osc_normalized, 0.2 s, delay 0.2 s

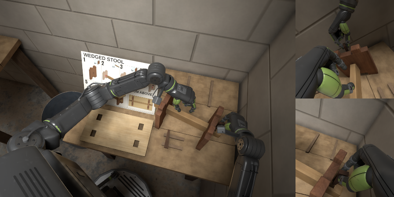R 623 -189 221, 1 31 -95, 94 31 11, 0, tips 14 37 124, 16 56 125, 6 45 63, -10 43 56, -22 41 51. L 546 -37 271, -5 -22 -97, -51 84 -16, 19, tips 15 -23 125, 15 -71 126, 6 -43 74, -10 -40 66, -21 -39 60. Base. Camera 203 -159 1036, 33 32 -89, 67 -74 -2

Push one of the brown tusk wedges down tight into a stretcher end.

[-0.002, 0.000, 0.000, -0.006, 0.028, -0.049, 1.00, 0.000, 0.000, 0.000, 0.000, 0.000, 0.000, 0.000, 0.000, 0.000, 0.000, 0.000, 0.000, 0.000, 0.000, 0.000, 0.000, 0.000, 0.000, 0.000, 0.000, 0.000, 0.59, 0.000, 0.000, 0.000, 0.000, 0.000, 0.000, 0.000, 0.000, 0.000, 0.000, 0.000, 0.000, 0.000, 0.000, 0.000, 0.000, 0.000, 0.000]
